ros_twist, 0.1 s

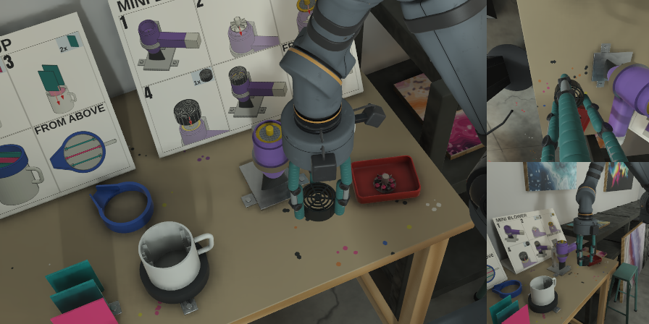R 455 117 86, 0 0 -100, 75 66 0, 57. Camera -67 371 938, 60 -16 -79, -38 -92 -9

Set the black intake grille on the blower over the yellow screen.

twist: {linear: {x: 0.032, y: 0.000, z: 0.222}, angular: {x: -0.02, y: 0.02, z: 0.52}}
gripper: {position: 0.048}
